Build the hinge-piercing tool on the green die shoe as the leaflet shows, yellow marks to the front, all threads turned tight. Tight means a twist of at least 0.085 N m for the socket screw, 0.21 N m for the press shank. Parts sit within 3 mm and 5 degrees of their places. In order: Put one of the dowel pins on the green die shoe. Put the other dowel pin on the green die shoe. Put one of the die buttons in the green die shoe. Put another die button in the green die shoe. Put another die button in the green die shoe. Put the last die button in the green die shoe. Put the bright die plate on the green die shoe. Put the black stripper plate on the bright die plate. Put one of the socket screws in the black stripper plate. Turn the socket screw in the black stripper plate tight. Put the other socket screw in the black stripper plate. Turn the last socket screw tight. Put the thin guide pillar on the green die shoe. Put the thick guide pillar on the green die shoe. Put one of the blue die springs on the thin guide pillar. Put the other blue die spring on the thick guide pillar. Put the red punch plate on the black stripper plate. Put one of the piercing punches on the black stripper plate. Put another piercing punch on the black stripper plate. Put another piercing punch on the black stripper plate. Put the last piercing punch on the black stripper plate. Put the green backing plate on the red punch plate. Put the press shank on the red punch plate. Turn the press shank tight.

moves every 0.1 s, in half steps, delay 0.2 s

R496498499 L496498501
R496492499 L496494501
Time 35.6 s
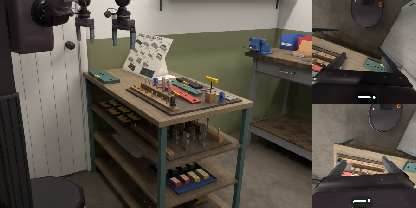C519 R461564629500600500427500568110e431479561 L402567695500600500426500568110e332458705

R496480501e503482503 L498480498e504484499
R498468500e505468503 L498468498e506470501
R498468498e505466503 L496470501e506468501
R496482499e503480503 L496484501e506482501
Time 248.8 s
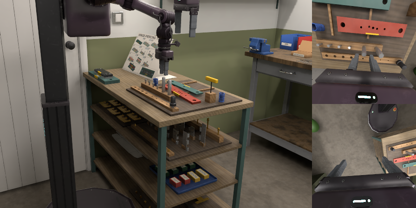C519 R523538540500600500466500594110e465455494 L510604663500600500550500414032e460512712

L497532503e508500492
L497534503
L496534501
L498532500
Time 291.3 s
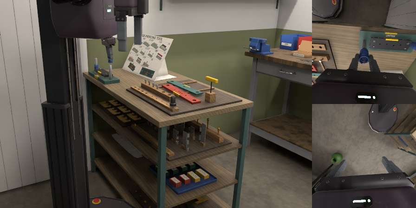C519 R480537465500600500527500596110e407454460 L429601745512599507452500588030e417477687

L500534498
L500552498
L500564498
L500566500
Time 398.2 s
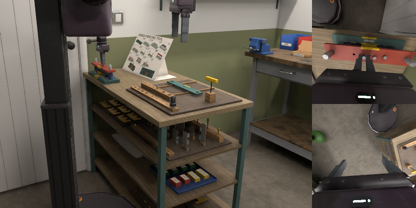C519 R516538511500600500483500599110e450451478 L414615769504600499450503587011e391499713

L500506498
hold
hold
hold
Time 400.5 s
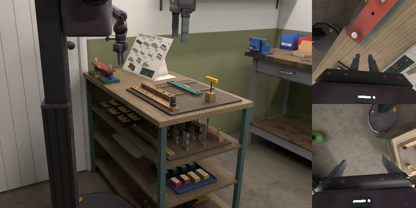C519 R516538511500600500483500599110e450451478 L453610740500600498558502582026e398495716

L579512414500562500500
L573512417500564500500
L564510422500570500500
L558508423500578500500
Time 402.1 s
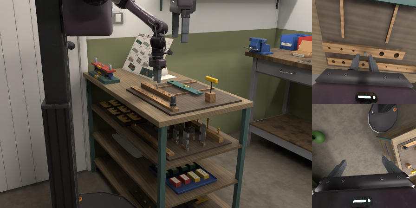C519 R516538510500600500483500599110e450451478 L502618678499600500550500414026e452510716

hold
L498498500500500500500
L498506500
L498518500
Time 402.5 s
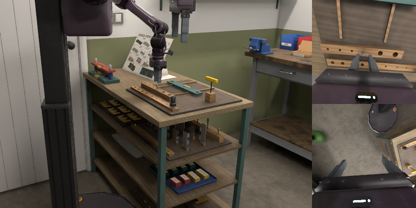C519 R516538510500600500483500599110e450451478 L502619677500600500550500413026e452510716

L496524501
L498522500
L498516500500500500474
hold
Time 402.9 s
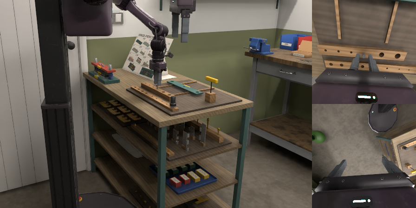C519 R516538510500600500483500599110e450451478 L502623677500600500550500413026e453512715

hold
hold
hold
hold
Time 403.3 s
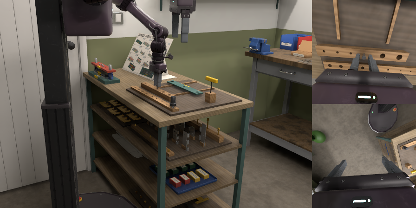C519 R516538510500600500483500599110e450451478 L502624677500600500550500413019e454512715

hold
hold
L498492500
L498480500
L498472500
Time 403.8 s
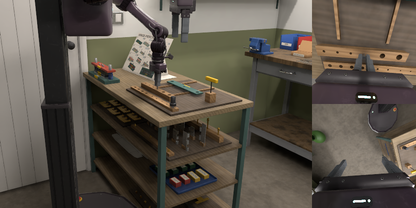C519 R516538510500600500483500599110e450451478 L502624678500600500550500413011e454512715

L498470500
L498466498
L497458503
L487458515500486500500
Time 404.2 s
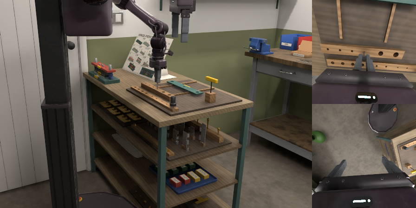C519 R516538510500600500483500599110e450451478 L502617678500600500550500413011e452510716

L472460539500464500500
L456468566500442500500
L442482587500424500500
L434490597500414500500
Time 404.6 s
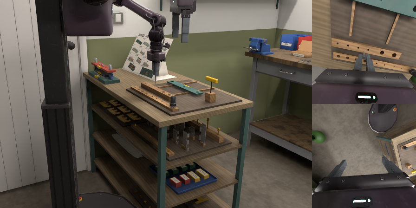C519 R516538510500600501483499599110e450451478 L497609686500600500571500429011e440506720

L433490600500412500500
L434490595500412500500
L433490591500412500500
L428488590500412500500
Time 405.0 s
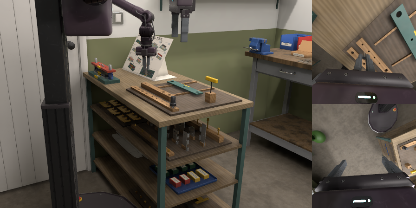C519 R516538511500600500483500599110e450451478 L482606708500600500599500489011e419501722

Re504500501 L424488587500412502500e427488486
L418490582500414502500
L417490578502414500500
L413490575502412500500
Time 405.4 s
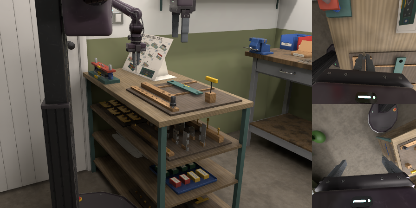C519 R516538511500600500483500599110e450451478 L466604727500600500584500553011e403497718

L409488570500412500500
L405488567500414500500e449496475
L402490566500414500500e449502473
L403490561500414500500e460504476
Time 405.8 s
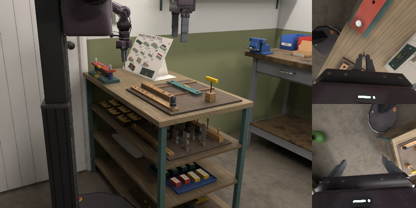C519 R516538511500600500483500599110e450451478 L446602744500600500532500595011e390495713

L405488559500416502500e469504480
L416490554502424502500
L434496542502436500500
L455504527500456500500
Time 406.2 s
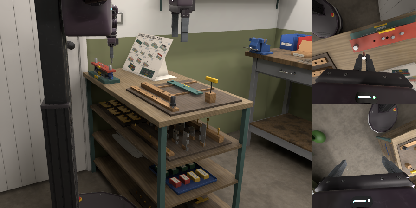C519 R516538511500600500483500599110e450451478 L426600757500600500470500595011e383496708

L473512515500478500500
L487510507
L494504501
hold
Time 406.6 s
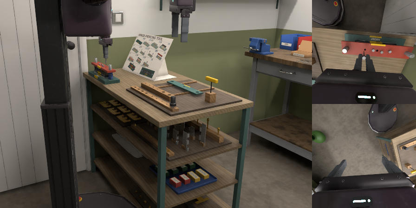C519 R516538511500600500483500599110e450451478 L419602761500600500450500587011e382497708

hold
hold
L496506499500500498500
L494516499501500496500
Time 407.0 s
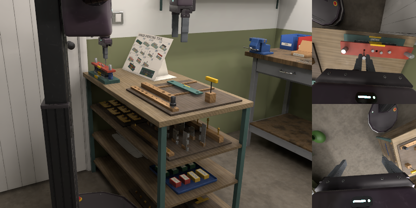C519 R516538511500600500483500599110e450451478 L419603761500600500450500587011e382497708

L496516499501500496500
L498512498
L498514498
L500518498
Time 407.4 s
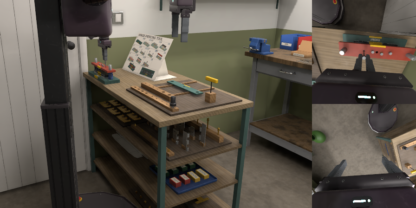C519 R516538511500600500483500599110e450451478 L418606762502600500450501587011e382498708

L500524498
L500528498
L499528496
L500526498
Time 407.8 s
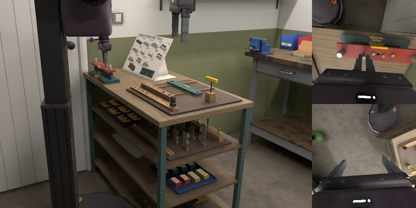C519 R516538511500600500483500599110e450451478 L418612762502600500450501587011e385499710

L500520498e507514503
L500516498
hold
hold
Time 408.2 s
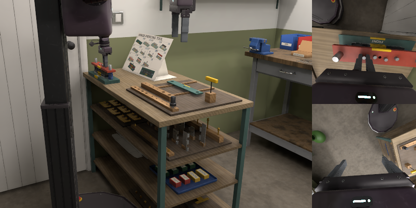C519 R516538511500600500483500599110e450451478 L418617762502600500450501587011e387502711

hold
L498500498500500498511
hold
hold
hold
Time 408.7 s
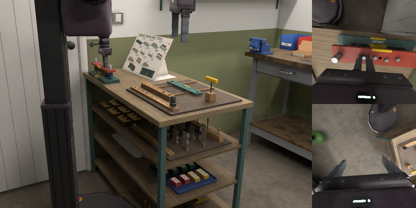C519 R516538511500600500483500599110e450451478 L419617762503600500450501587011e387502711

hold
L500498498
L500494498
L500478498
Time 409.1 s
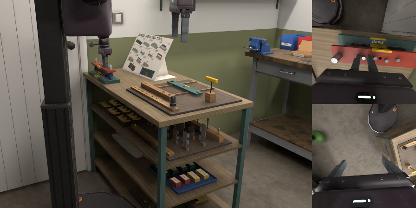C519 R516538511500600500483500599110e450451478 L418617762503600500450501587022e387502711

L501458496500500500540
L506450490500502500540
L515454486500508500535
L532466480500534500500
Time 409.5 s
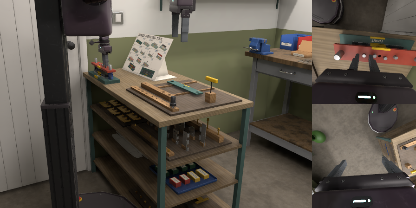C519 R516538511500600500483500599110e450451478 L419611762503600500450501587043e384499709

L548482475500562500500
L564496467500580502500e524488517
L575506460500588502500e534496521
L580510457500590500500e540496524
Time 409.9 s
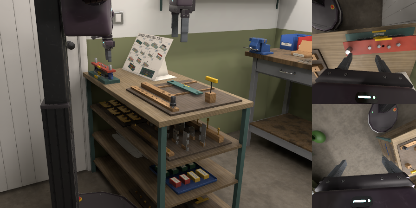C519 R516538511500600500483500599110e450451478 L427606757503600499482501598070e386496710

L578510457500590500500e547500524
L580508457502590500500e546504522
L580508457502590500500
L578510457500590500500
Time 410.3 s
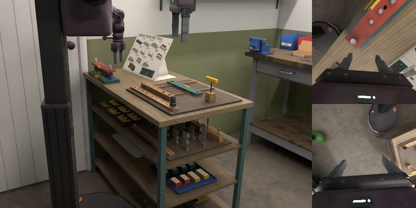C519 R516538511500600500483500599110e450451478 L446608748501600498549501587070e396496716

L580510457500590500500
L580508457500590500500
L580508457500592500500
L579510459502592500500
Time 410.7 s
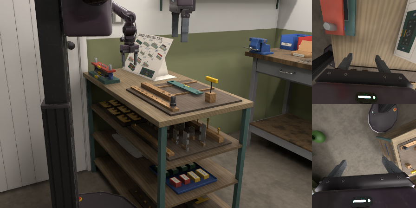C519 R516538511500600500483500599110e450451478 L464610739500600498594501535070e409498720

L579510459502590500500
L580508457500590498500
L582508456500590498500e576516501
L581508459500590500500e583514495
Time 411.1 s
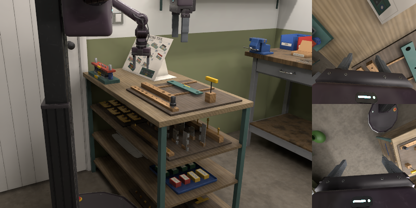C519 R516538511500600500483500599110e450451478 L482613730499600499594501466070e424503722

L581508459500590498500e582514491
L578510457500590498500
L581508459500590498500
L578508457500590500500
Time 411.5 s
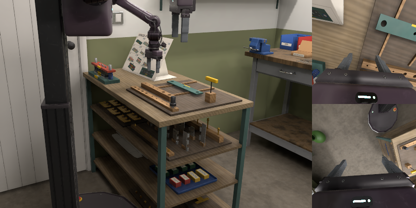C519 R516538511500600500483500599110e450451478 L500616721499600499551500414070e441506720

L578508457500590498500
L581508459500592498500
L579510459500590498500e588504455
L580510457500590498500e586498445
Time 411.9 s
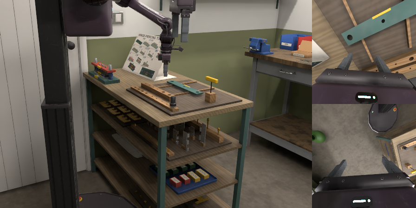C519 R516538511500600500483500599110e450451478 L519618712499600500483499401070e459508713

L575508462502588498500
L558508468500576498500
L538510479500558498500
L524514486500530498500
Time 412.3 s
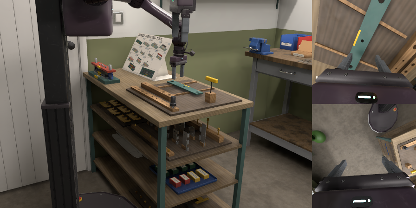C519 R516538510500600500483500599110e450451477 L536620703500600500425500434070e476508702

L514516491500510500500
L507510496
hold
hold
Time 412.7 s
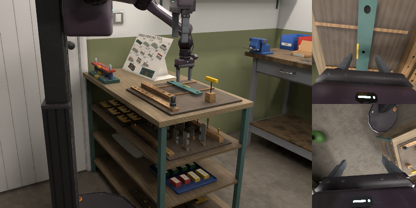C519 R516538510500600500483500599110e449451477 L542624701500600500413499450070e480511697

hold
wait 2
L496498501
hold
L496498501
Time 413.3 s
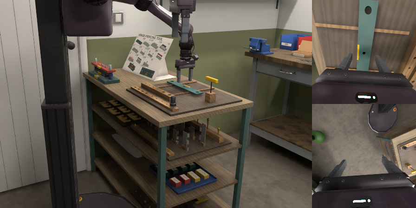C519 R516538510500600500483500599110e450451477 L542624701500600500413500450070e480511697

hold
hold
L496512501501500496500
L496526499503500493500
L496534501505500495500
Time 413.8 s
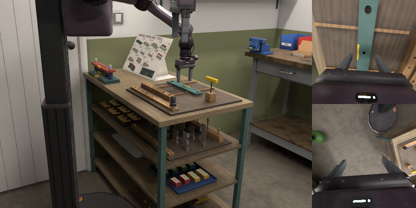C519 R516538510500600500483500599110e450451477 L542624701500600500413500450070e480511698

L500534500503500495500
L500528500
L498520498502500498460
L498508500502500500460
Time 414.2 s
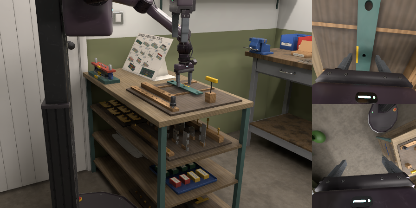C519 R516538510500600500483500599110e450451477 L542632701504600502413504450070e480515696

L496502499500500500460
hold
L496498501500498500460
L498498500500500500460
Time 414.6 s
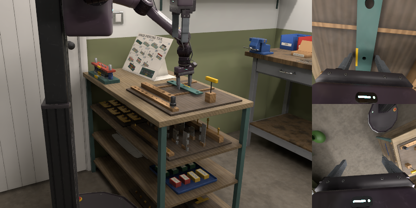C519 R516538510500600500483500599110e450451477 L542634701504600503413505450054e480516696

L498496500500500500490
L498486500500500500490
L496470501500500500490
L493446504
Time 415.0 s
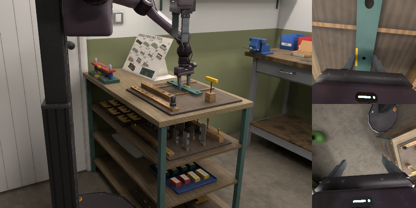C519 R516538510500600500483500599110e450451477 L541633701504600503413505450050e480516696

L481430508500496498500
L457430520500476498500
L433444530498454500500
L413464541498442500500
